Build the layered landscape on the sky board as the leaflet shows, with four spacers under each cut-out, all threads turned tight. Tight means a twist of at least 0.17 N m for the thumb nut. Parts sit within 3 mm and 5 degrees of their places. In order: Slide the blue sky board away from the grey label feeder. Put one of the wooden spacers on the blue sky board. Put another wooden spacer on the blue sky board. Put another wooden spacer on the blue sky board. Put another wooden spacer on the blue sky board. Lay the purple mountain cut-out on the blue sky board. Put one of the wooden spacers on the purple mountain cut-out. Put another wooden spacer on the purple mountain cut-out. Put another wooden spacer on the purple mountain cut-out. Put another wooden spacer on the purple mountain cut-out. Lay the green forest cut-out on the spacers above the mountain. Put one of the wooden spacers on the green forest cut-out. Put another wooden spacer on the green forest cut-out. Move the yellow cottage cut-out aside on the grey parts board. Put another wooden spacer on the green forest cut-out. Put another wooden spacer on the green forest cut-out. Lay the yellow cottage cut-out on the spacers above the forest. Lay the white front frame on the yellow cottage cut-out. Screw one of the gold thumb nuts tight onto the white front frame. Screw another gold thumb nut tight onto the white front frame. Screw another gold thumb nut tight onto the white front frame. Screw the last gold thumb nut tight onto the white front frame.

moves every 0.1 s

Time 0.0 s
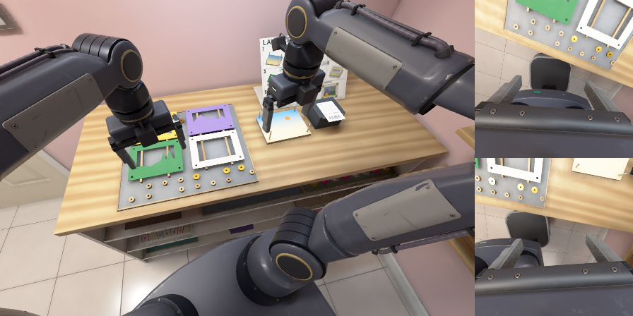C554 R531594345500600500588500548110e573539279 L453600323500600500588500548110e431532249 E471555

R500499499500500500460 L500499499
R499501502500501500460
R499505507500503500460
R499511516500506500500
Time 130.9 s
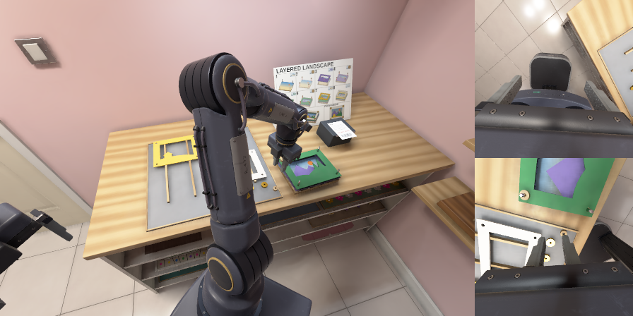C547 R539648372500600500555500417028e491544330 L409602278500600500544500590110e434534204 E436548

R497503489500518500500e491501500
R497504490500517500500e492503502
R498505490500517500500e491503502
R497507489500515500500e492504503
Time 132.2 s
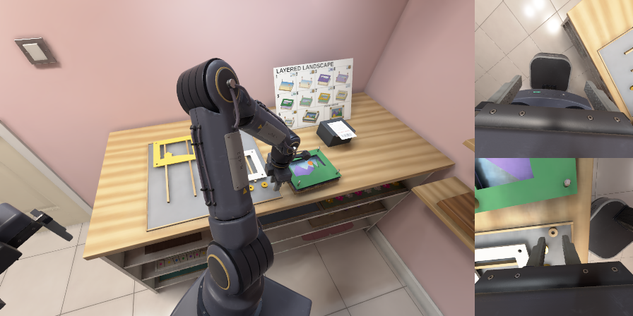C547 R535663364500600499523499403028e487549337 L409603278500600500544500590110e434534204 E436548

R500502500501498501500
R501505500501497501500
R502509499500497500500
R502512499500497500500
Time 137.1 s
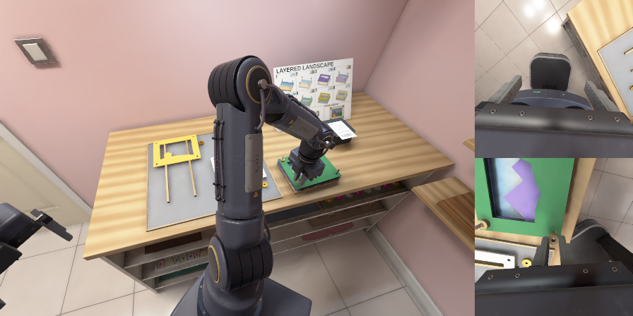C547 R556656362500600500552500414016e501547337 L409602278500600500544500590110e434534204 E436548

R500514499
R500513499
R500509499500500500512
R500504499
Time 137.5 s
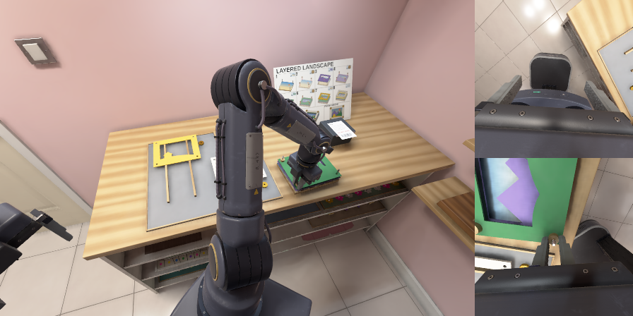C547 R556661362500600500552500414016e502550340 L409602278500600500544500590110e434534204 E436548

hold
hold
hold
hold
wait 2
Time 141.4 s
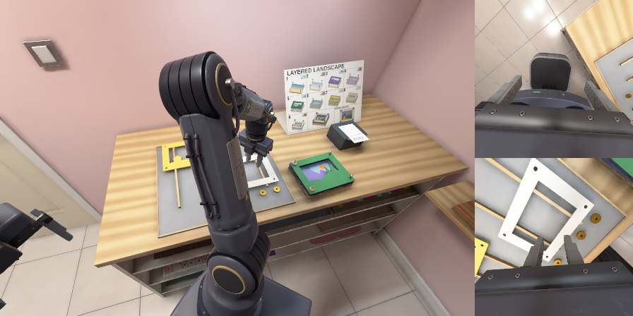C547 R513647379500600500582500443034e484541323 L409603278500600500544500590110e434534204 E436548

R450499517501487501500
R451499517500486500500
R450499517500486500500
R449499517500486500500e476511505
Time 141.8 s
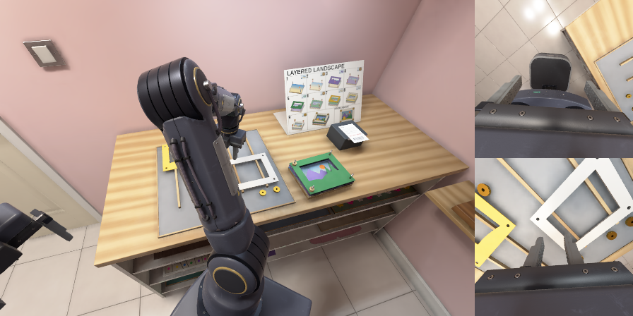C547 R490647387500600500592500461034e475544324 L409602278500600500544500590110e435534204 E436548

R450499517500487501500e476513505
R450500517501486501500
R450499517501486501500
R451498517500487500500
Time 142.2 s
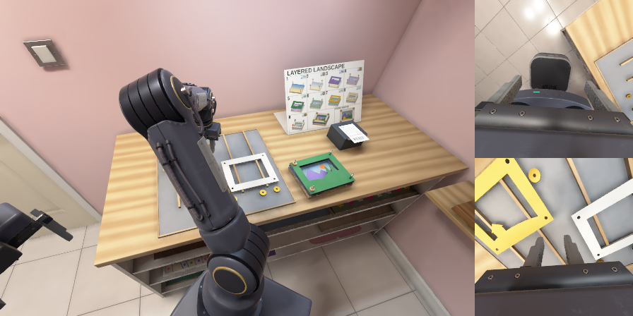C547 R468647395500600500598500481034e466550326 L409602278500600500544500590110e435534204 E436548

R451499517500487500500
R450500518500486501500
R451499517500486501500e480523512
R449499517501486500500
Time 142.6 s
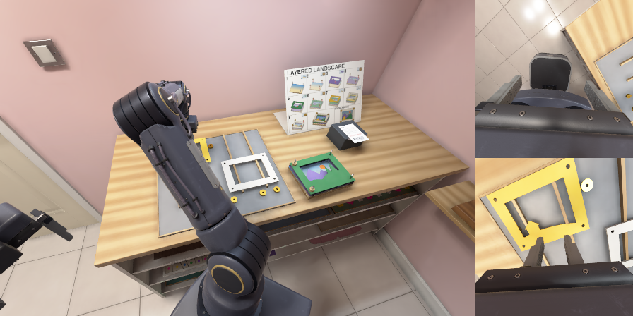C547 R446647403500600499600500502034e457559331 L409603278500600500544500590110e435534204 E436548

R449500517501486500500
R453504517500486501500
R457511515500486501500
R468521511501491501500
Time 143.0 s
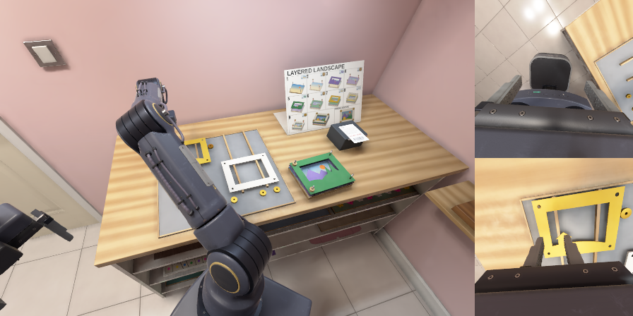C547 R425649411500600499597500523034e451573339 L409603278500600500544500590110e435534204 E436548

R481528506501496501500
R491525503
R498517500
R500508499
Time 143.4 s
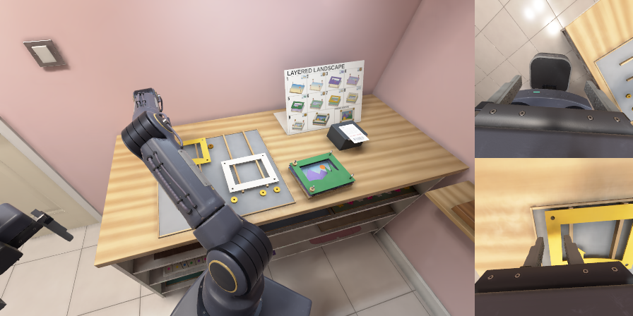C547 R420660413500600500596500526034e449581342 L410603278500600500544500590110e435534204 E436548

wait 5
R501498499
hold
hold
hold
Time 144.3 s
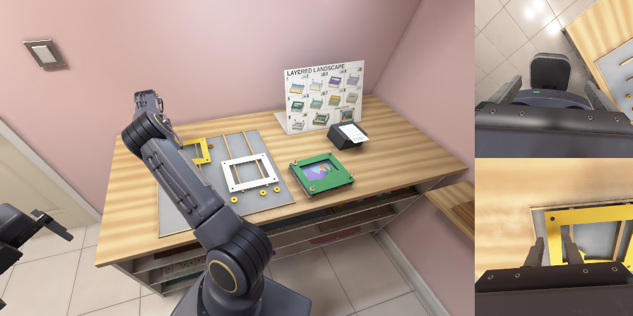C547 R420661413500600500596500526034e448581342 L410603278500600500544500590110e435534204 E436548

R501503497
R502507496
R502512495500500499500
R502515494
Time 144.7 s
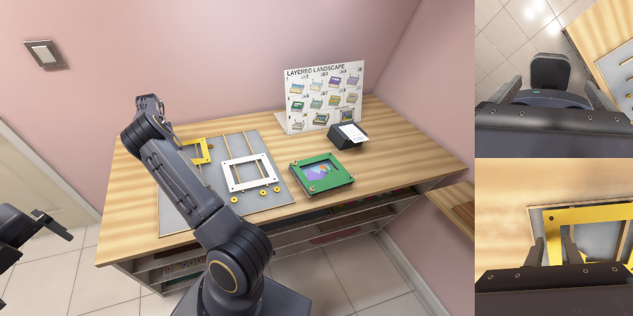C547 R421665412500600500597500526034e448582342 L410603278500600500544500590110e435534204 E436548

R501513496e495507499
R500509497e496507500
R500504498e498504500
Re499502501
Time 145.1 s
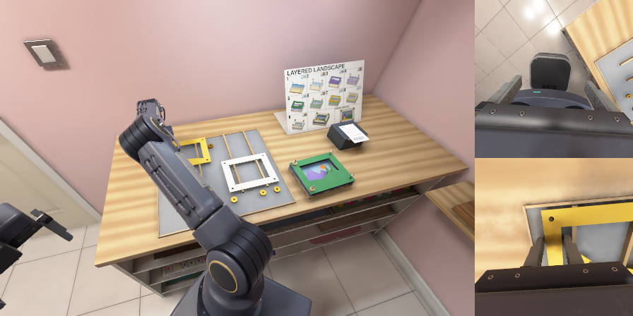C547 R421669411501600500596500526034e446584342 L410602278500600500544500590110e435534204 E436548

hold
R501499499500500500466
hold
hold
hold
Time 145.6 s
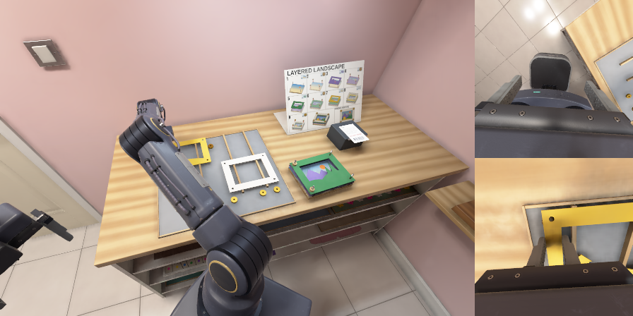C547 R421669411501600500596500526027e446584342 L410603278500600500544500590110e435534204 E436548

hold
hold
R500492499
R501486497
R504481487
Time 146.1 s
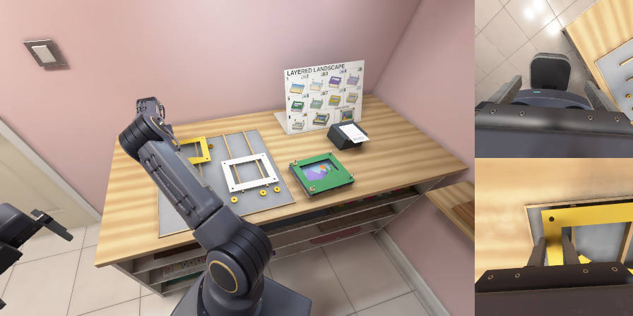C547 R421666411500600500596500526027e447582341 L410603278500600500544500590110e435534204 E436548

R507481475
R510486462
R513494453
R514498450e502468466
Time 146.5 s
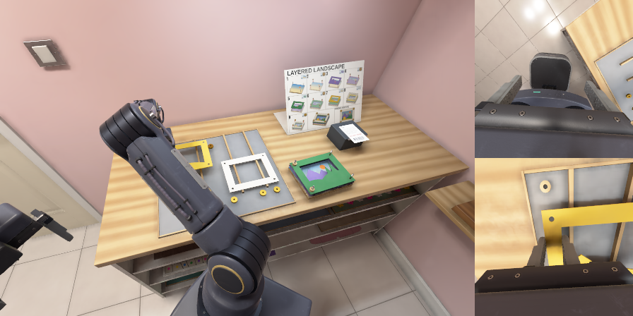C547 R425661396500600500596500526027e448567330 L410603278500600500544500590110e435534204 E436548

R515499449e503471467
R514499451e506474470
R513500454e508478473
R510504464e505486481
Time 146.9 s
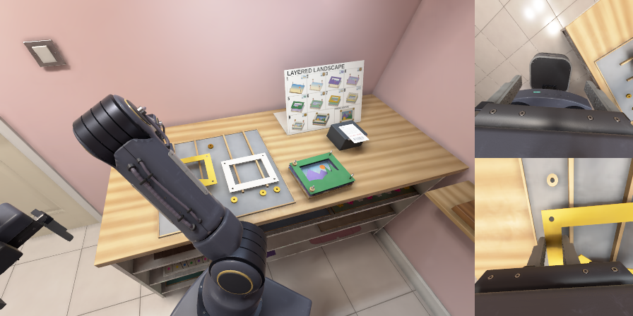C547 R430661375500600500596500526027e450555316 L409603278500600500544500590110e435534204 E436548

R507508477e501495491
R504513488e497502499
R501514496e494506503
R500511499e494507504
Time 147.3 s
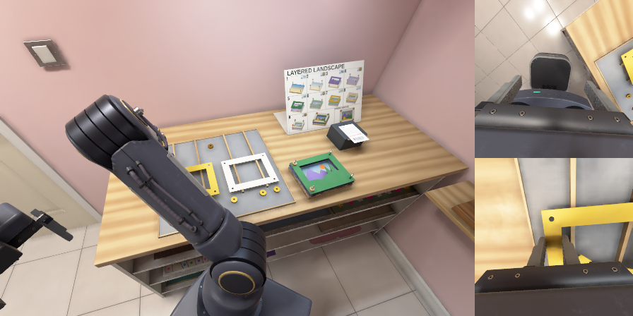C547 R432666369501600500596499526027e450554314 L409603278500600500544500590110e435534204 E436548

R500507500500500500510
R501504499500500501507
hold
R501499499500500500500
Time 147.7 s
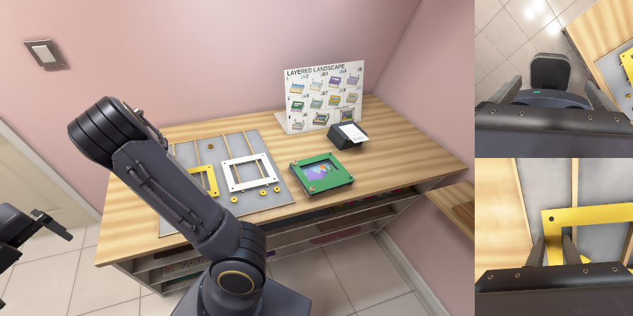C547 R432669369500600500596500526037e449555315 L409602278500600500544500590110e435534204 E436548

hold
hold
hold
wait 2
R500493499
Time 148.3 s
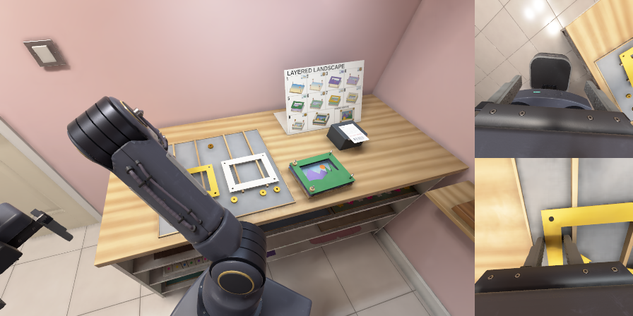C547 R432668369500600500596500526034e449555315 L409602278500600500544500590110e435534204 E436548

R500487500500499500493
R499485504500496500500
R499486509500492500500
R498492513500487500500
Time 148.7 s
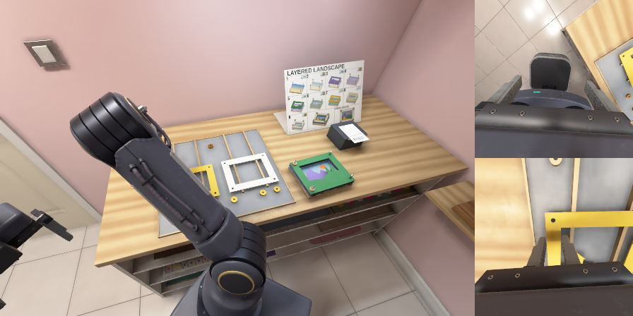C547 R431663372500600500594500535027e451553315 L409602278500600500544500590110e435534204 E436548

R496497517501484500500
R496499519500483500500
R496499518500483500500
R496499518500482500500
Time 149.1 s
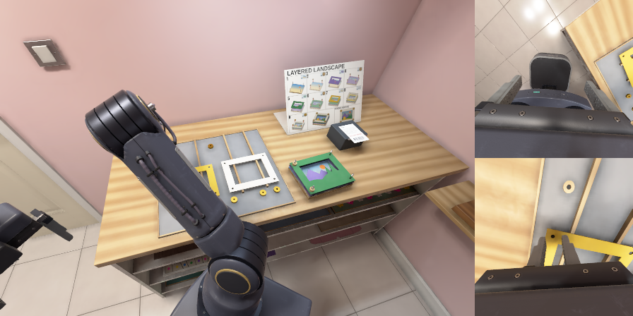C547 R429662380501600500581500558027e452556321 L409602278500600500544500590110e435534204 E436548

R495499518500482500500
R495499519500482501500
R496499519501482501500
R496499519501483500500
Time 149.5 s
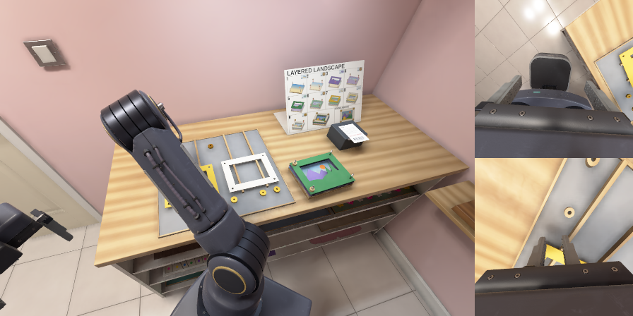C547 R427662389500600500563500578027e453560328 L409602278500600500544500590110e435534204 E436548

R496499518500483500500
R496499518500482500500e498513513
R496499518500483500500
R496499517500484500500
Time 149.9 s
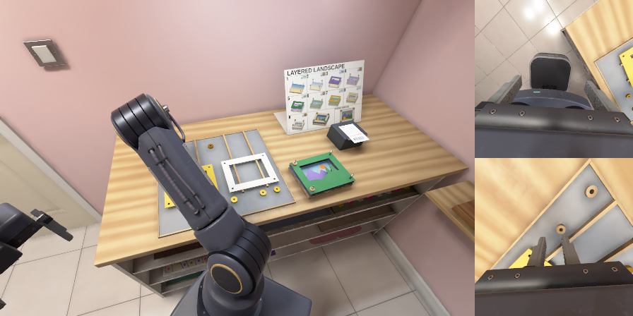C547 R425662397501600500540500592027e453565334 L409602278500600500544500590110e435534204 E436548

R497500515500486501500
R498500510501490501500
R499501505501495500500
R499501501500498500500
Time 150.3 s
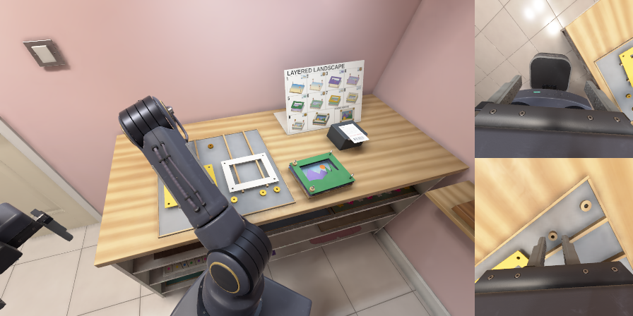C547 R425663401500600500529500596027e454568338 L410602278500600500544500590110e435534204 E436548

hold
hold
hold
R501501498501499500500
R502505497501497500500
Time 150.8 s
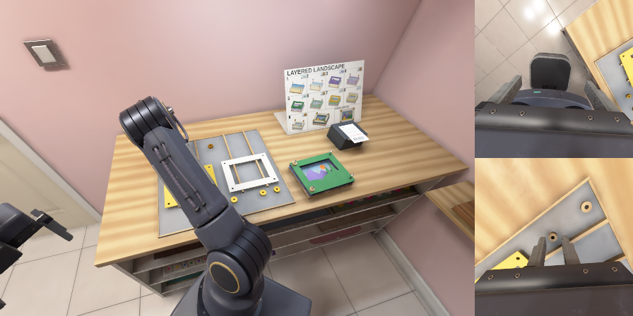C547 R424664401500600500527500596027e454569338 L410602278500600500544500590110e435534204 E436548

R502509497501497500500
R501512497500497501500
R501512497
R501509499
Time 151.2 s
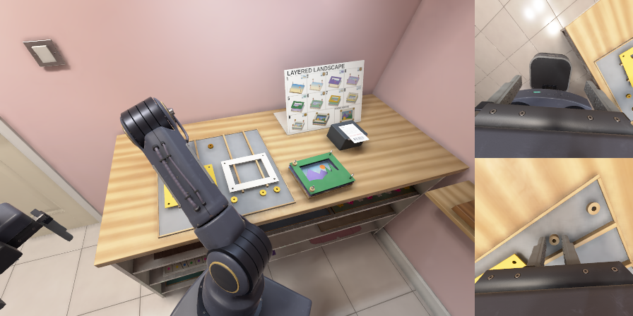C547 R425668401499600500523500597027e454570339 L409602278500600500544500590110e435534204 E436548

R501504499
hold
hold
R500499499501500500473
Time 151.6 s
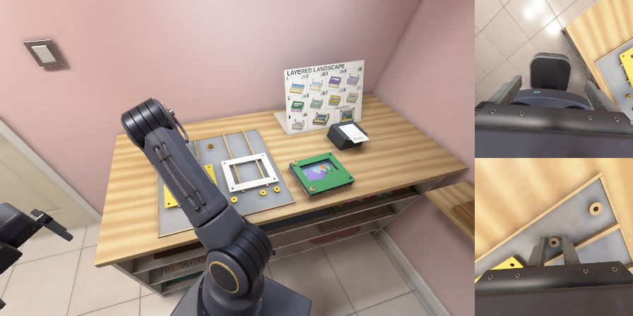C547 R425670401499600500523500597027e453571339 L410602278500600500544500590110e435534204 E436548

hold
hold
hold
hold
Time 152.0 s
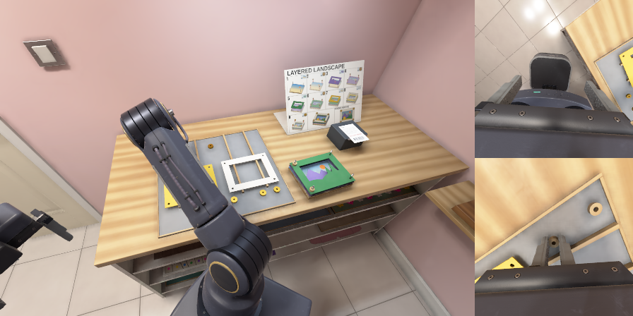C547 R425670401499600501523499597016e453571339 L410602278500600500544500590110e435534204 E436548

hold
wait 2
R500492499
R500483499
R501470499
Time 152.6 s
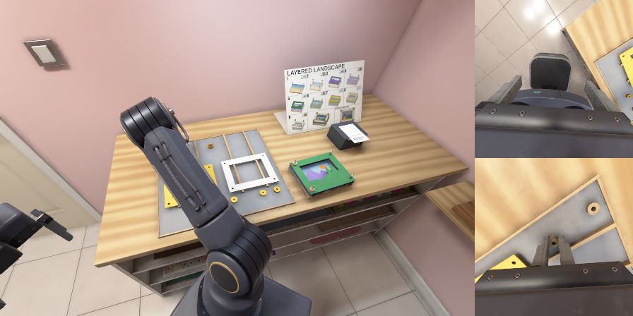C547 R425667401499600501523499597016e454569338 L410602278500600500544500590110e435534204 E436548

R503459499
R514457498500501499500
R528461499499502499500
R542475499499505500500e521479494
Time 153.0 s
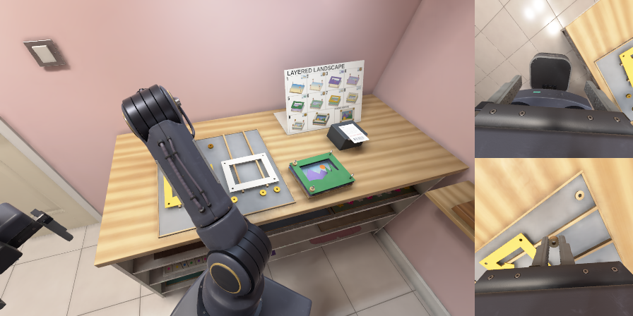C547 R431650401500600501525499597016e461559335 L410602278500600500544500590110e435534204 E436548

R550488500500507500500e522481495
R553495500500507500500e523484497
R554498500500507500500
R555499500500507500500
